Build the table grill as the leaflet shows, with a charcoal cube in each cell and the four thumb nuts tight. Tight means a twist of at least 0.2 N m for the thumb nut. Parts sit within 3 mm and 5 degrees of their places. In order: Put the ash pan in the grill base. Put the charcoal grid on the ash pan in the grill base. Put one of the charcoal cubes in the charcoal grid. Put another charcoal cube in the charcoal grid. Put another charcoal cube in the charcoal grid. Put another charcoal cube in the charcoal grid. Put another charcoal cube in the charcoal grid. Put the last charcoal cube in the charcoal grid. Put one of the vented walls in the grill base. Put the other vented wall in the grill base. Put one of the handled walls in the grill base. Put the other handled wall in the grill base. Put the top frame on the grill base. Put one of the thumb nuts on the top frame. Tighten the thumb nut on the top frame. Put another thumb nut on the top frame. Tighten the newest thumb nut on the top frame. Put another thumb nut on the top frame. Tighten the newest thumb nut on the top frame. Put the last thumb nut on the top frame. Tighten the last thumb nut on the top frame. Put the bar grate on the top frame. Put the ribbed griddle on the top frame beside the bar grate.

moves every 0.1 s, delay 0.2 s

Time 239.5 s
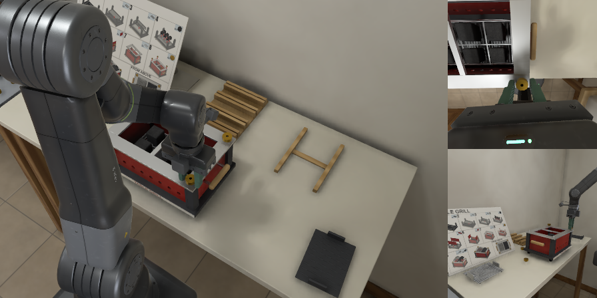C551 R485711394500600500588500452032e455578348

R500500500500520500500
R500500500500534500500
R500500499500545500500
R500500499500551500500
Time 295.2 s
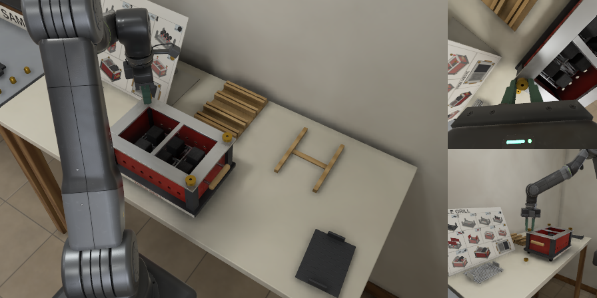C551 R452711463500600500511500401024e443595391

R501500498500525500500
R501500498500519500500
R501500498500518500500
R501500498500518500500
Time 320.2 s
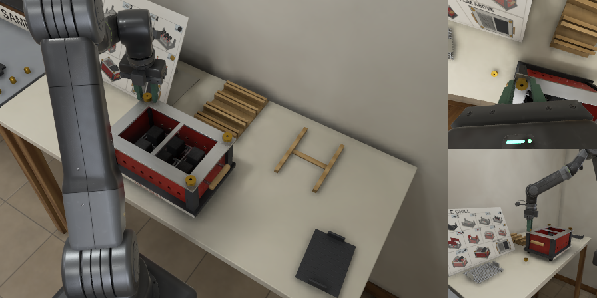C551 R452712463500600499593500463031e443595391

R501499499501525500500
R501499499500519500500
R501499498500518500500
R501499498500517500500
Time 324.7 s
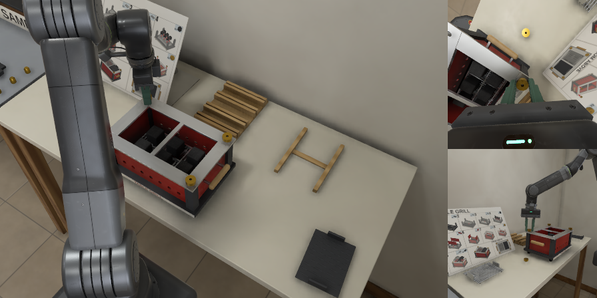C551 R452712463500600500505500600025e443595391

R501500498500554500500
R501499498500554500500
R500499499500551500500
R500499499500540500500
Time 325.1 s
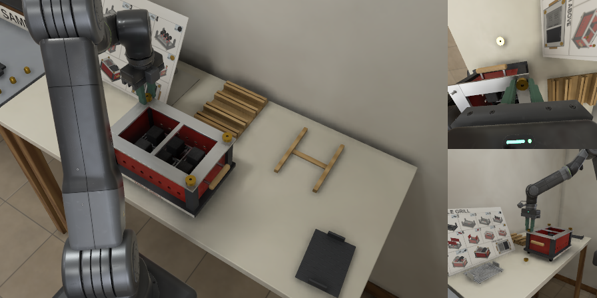C551 R452712463500600500575500566026e443595391

R500499499500527500500
R500499499500514500500
hold
hold
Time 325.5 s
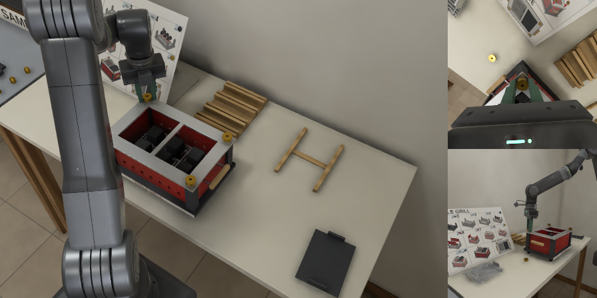C551 R452712463500600499596500529025e443595392

R501499498500501500519
hold
hold
hold
hold
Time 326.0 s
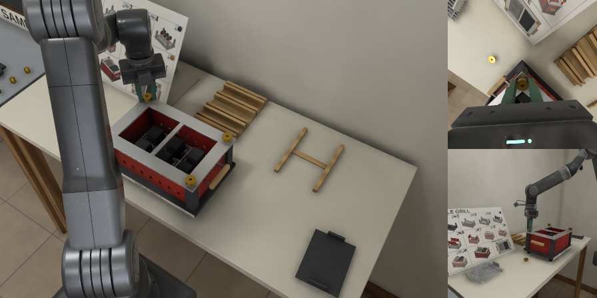C551 R452712463500600499596500528041e443595392

hold
R500497499
R499488499
R496478499501497500500
R483478499501487500500
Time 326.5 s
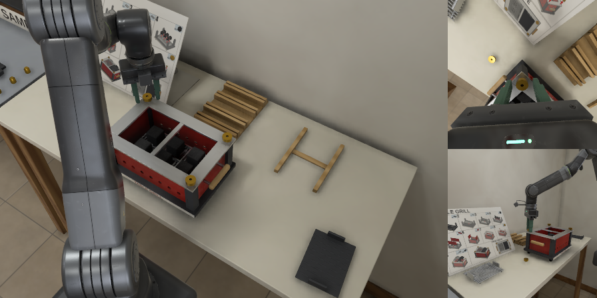C551 R452712463500600499596500528044e443595391

R470486499500478500500
R464506501500474500500
R464527501500474500500
R470541500500478500500
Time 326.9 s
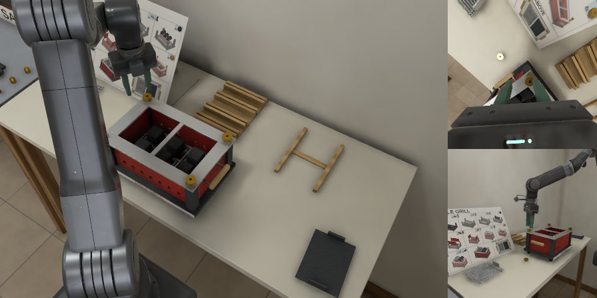C551 R443704464500600500587500549044e439593388

R476546500500482501500
R481545500500485501500
R483540499500487500500
R485532499500489500500
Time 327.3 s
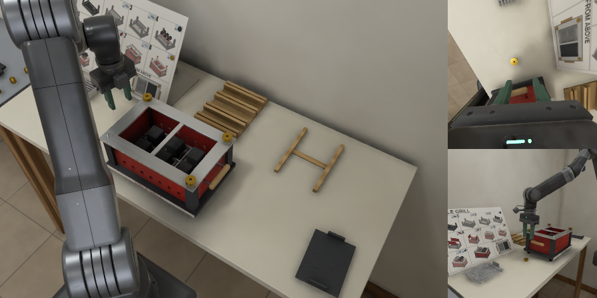C551 R431720464500600500570500572044e433599395

R489526499501491500500
R492518499501494501500
R495511499500496501500
R498505499
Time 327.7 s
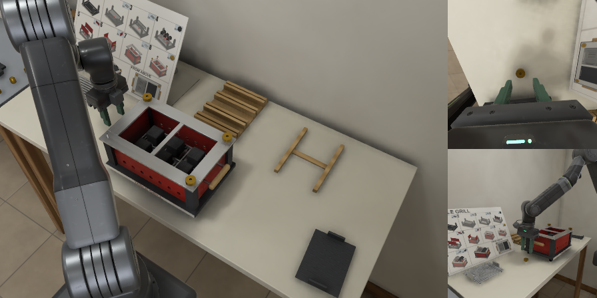C551 R424736464501600500555500584044e426608403

hold
hold
R500506499
R500513499
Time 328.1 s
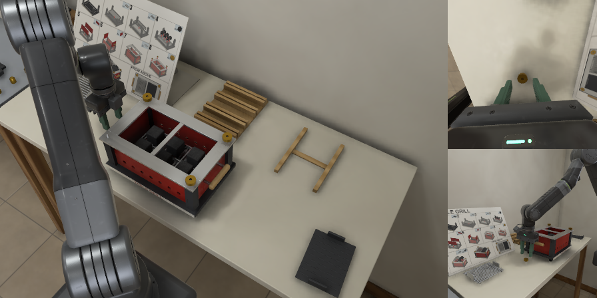C551 R423738464500600499553501585044e426609404

R500516499
R500514499
R500511499
R501508499
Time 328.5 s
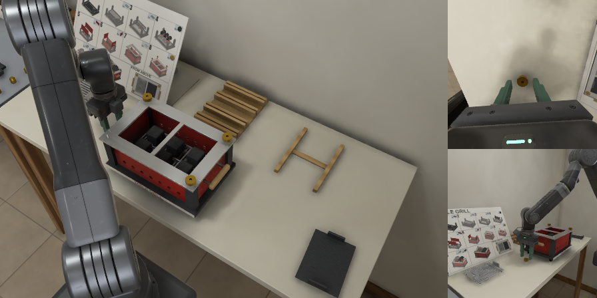C551 R423744464500600499553501585044e425613408

hold
hold
R500499499
hold
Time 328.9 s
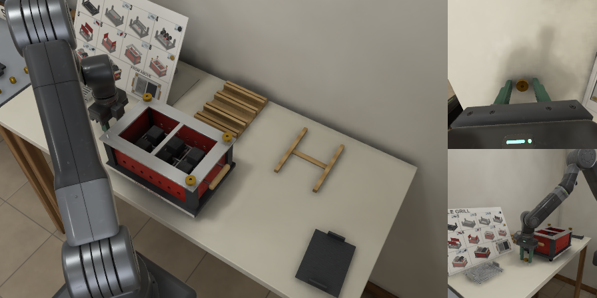C551 R423747464500600499553501585044e424614409

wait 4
R500499499501500500460
R500499499501500500460
R500499498500500500460
hold
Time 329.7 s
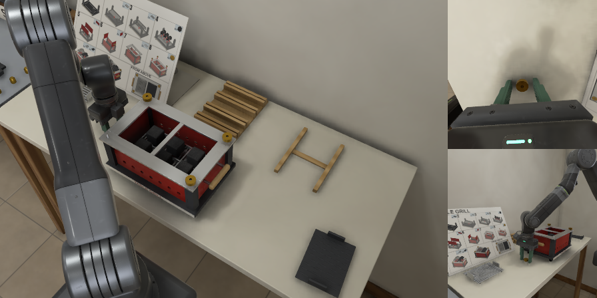C551 R423747465500600500553500585044e424614409

R501499499500500500464
hold
R500493499500499500500
R500481498500498500500
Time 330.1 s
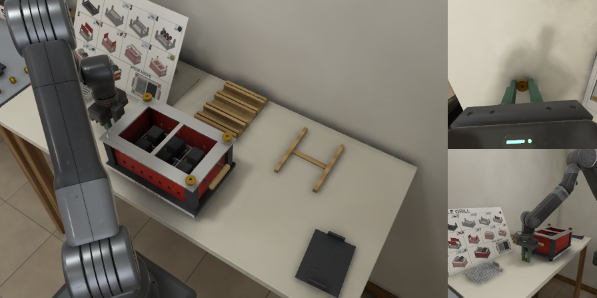C551 R423747464500600500553500585024e424614409

R501468496500488500500
R502459493500473500500
R502459490500461500500
R502468488500454500500
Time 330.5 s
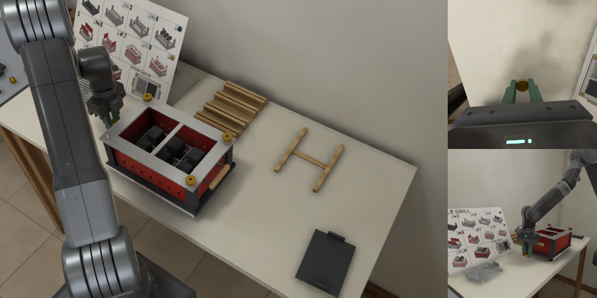C551 R424735463500600500535500594024e427607402

R502478488500451500500
R502484488500450500500
R503486488500449500500
R503486488500449500500
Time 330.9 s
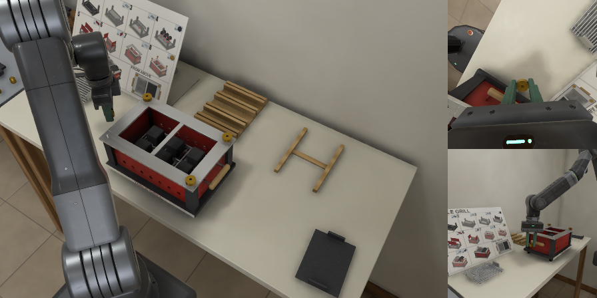C551 R424724458500600500464500593024e429599394

R503486488500450500500
R502485488500450500500
R502486488500449499500
R502486488500449499500
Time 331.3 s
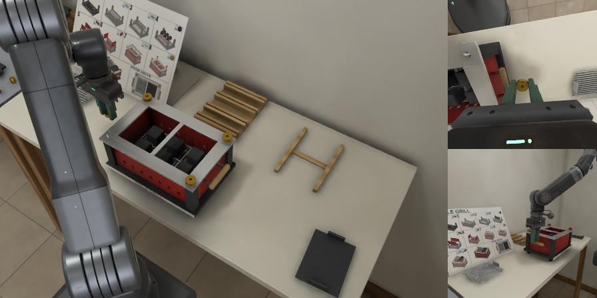C551 R426718454500600500410500543024e431595388

R502486488500450500500
R503487487499450500500
R503487488499450500500
R503487488500449500500
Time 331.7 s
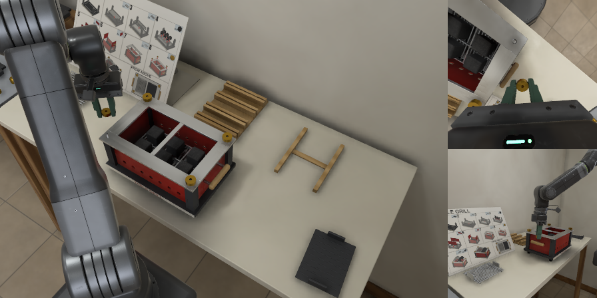C551 R426713449500600500405500469024e432591381

R503487488500449500500
R503489488500450500500
R502490488500450500500
R503492488500450500500
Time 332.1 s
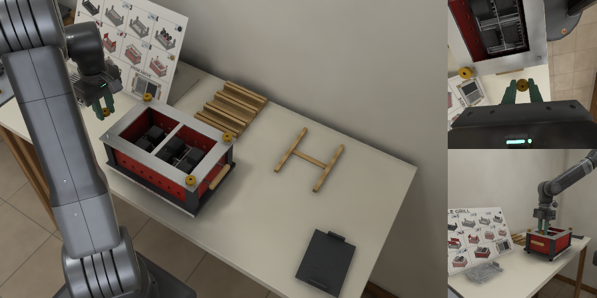C551 R427708445500600500445500417024e434588377

R503493488500449500500
R503493488500449500500
R503493488500450500500
R503494488500450500500
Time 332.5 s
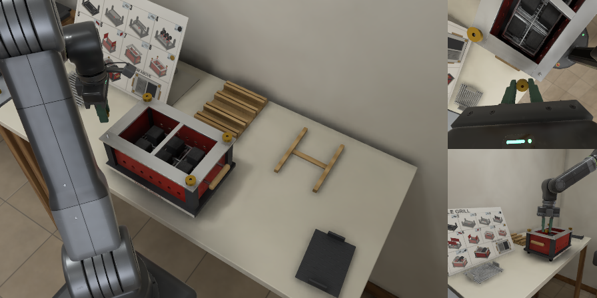C551 R428705439500600500527500404024e436585370

R503495488500449500500
R503495488500449500500
R503495488499452500500
R503496489499455500500
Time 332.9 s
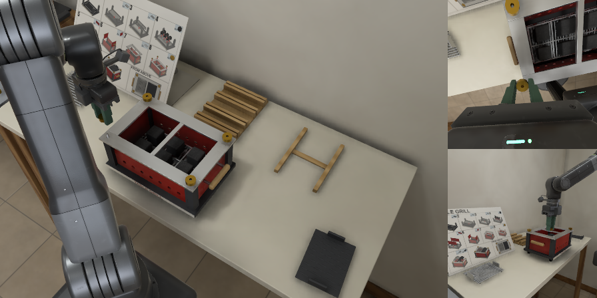C551 R429703435500600500581500441024e437583366

R502501491500462500500
R501510493500471501500
R501515495500482501500
R501514498500492500500
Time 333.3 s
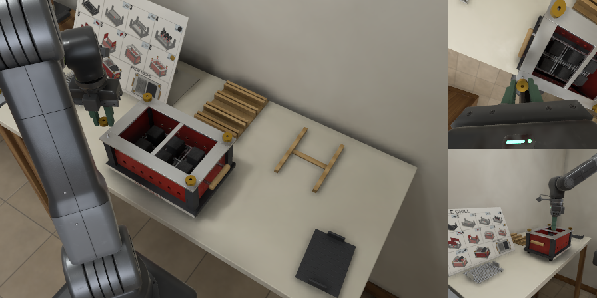C551 R430704430500600499600500503024e438582363

R501509499
hold
hold
hold
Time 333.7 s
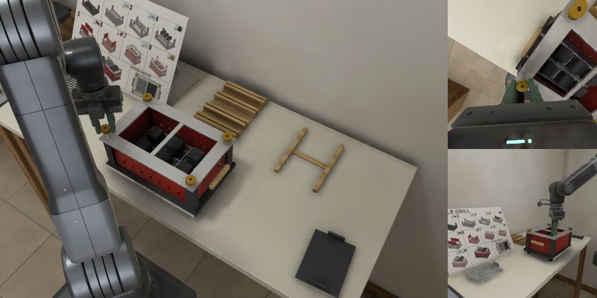C551 R430708430500600499599500510024e437583366

hold
R501500499500499500500
hold
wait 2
R500500499
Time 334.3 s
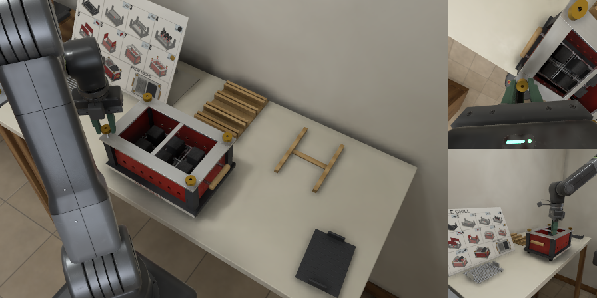C551 R430708430501600499599500511024e437583366

R500502498501500500500
R501504498
R501505499
R501505499
R501505499
R501503499
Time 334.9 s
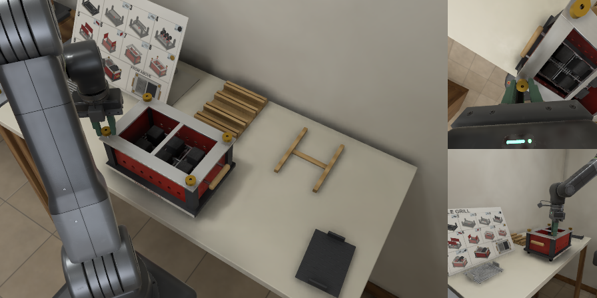C551 R430710430501600500599499511024e436584367

R500501499
R500500499
hold
hold
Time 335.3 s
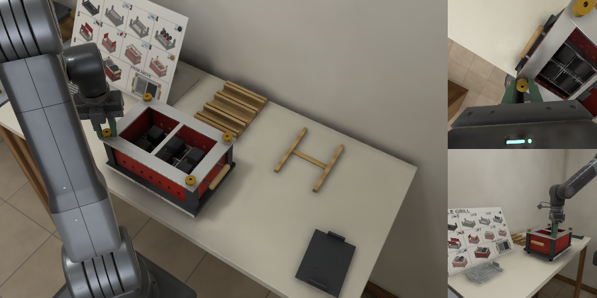C551 R430711430501600500599499511024e436584368

R500500499500509500500
R500500499500520500500
R500500499500534500500
R500500499500546500500
R500500498500552500500
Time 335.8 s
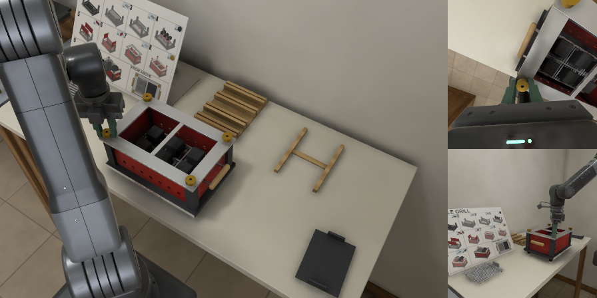C551 R430711430501600500598499483024e436584368

R500500498500553500500
R500500498500553500500
R500500498500553500500
R500500498500553500500
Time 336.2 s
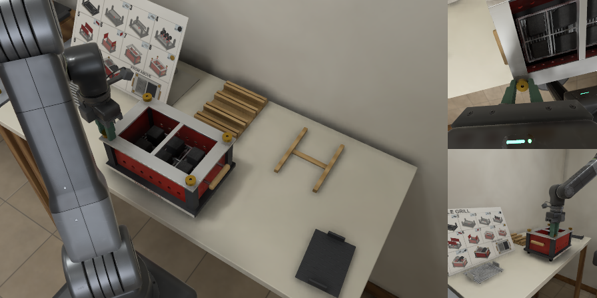C551 R431711430500600500566499425024e436584368

R499500498500553500500
R499500499500553500500
R499500499500553500500
R500500499500553500500
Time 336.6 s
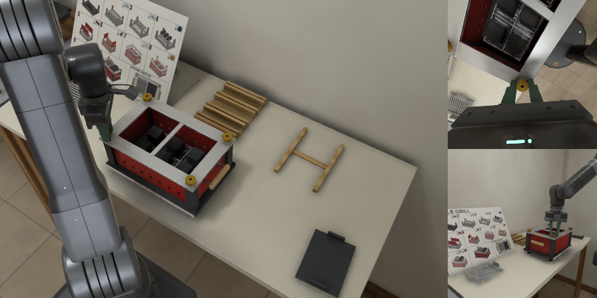C551 R431711430500600499483499401024e436584368

R500500499500553500500
R500500499500553500500
R500500499500552500500
R500500499500552500500
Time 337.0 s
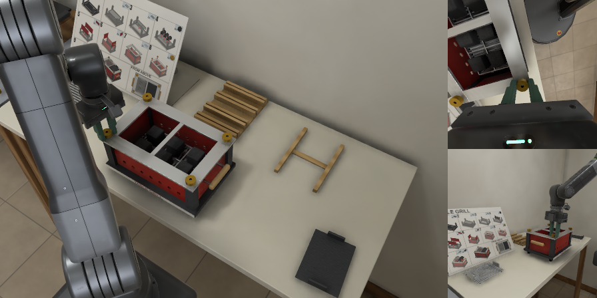C551 R430711429500600500418500443024e436584368

R500500499500553500500
R500500499500553500500
R501500499500552500500
R501500499500552500500
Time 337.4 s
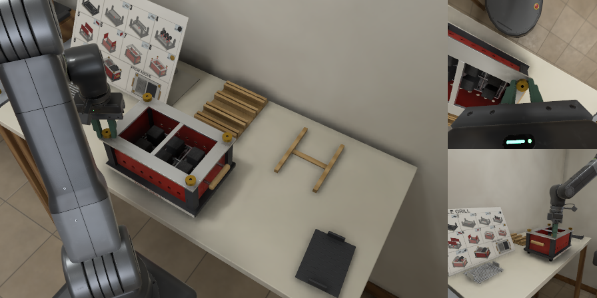C551 R430711429500600500402500518024e436584368

R501500499500553500500
R501500499500553500500
R501500499500552500500
R502500499500552500500
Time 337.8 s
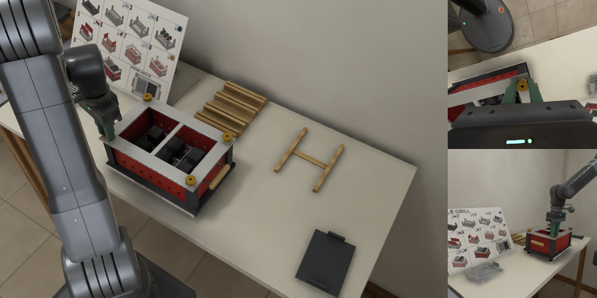C551 R430712429500600500444499583024e436584368

R502500499500553500500
R502500498500553500500
R502500498500552500500
R502500498499552500500
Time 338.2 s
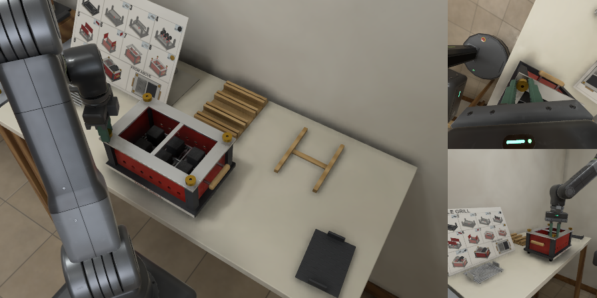C551 R430712430500600501509499600024e436584368

R502500498500551500500
R502500498500540500500
R502500497499526500500
R501500497499513500500
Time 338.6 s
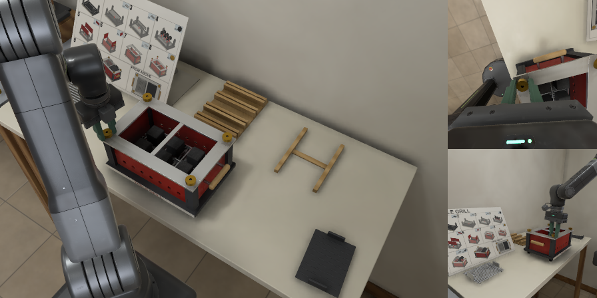C551 R430712430500600501578500562024e436584368

hold
hold
R500499499500500500500
hold
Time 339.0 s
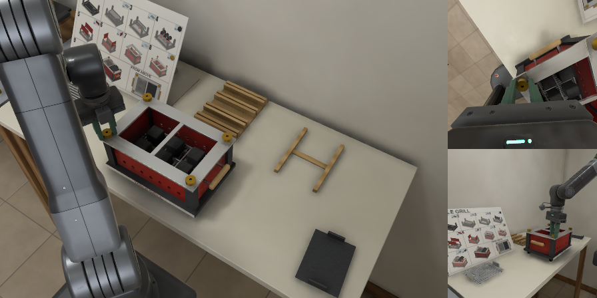C551 R430712430500600501585499552024e436584368

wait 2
R501499498500491500510
R501500497500480500508
R501500497499465500500
R501499498499453500500
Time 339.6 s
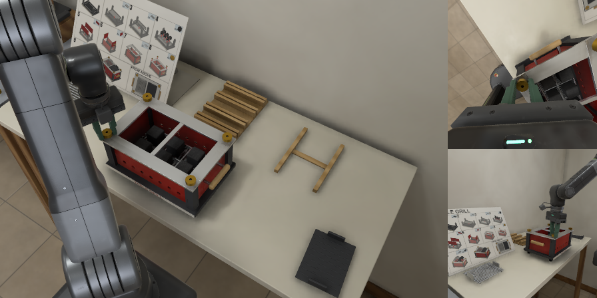C551 R430712430500600501580499560024e436584368

R501499499500448500500
R501499499500447500500
R501499499500447500500
R501499500500447501500
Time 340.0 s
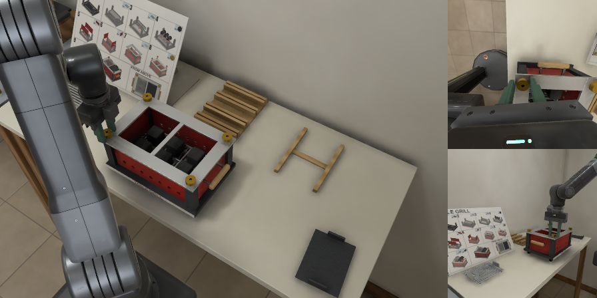C551 R430712429500600500523500597032e436584368

R501499499500447501500
R500499499500447500500
R500499499500447500500
R501500499500447500500
